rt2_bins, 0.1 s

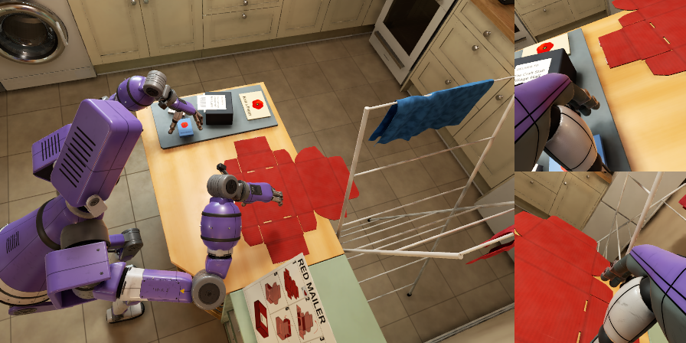R 632 -81 933, 18 0 -98, 97 -15 18, 96, tips 15 -12 123, 21 106 124, 4 106 125, -13 107 122. L 468 313 879, -14 -28 -95, -98 -6 16, 96, tips 15 12 123, 21 -106 124, 4 -106 125, -13 -107 122. Base. Camera 338 -519 1986, 26 45 -86, 94 -33 11

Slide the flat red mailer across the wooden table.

0 128 128 128 128 128 128 0 128 128 128 128 128 128 128 128 128 128 128 128 133 117 129 133 128 124 0 128 128 128 128 128 128 128 128 128 128 128 128 128 128 128
